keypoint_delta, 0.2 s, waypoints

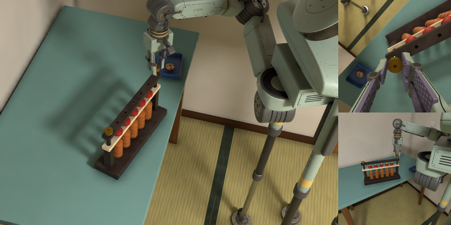R 48 1305 1350, 1 100 0, -84 1 -54, 25. Base. Camera 2300, 5 75 66, 100 -7 0

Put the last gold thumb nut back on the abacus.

R501511500494500496504499502 B500500500
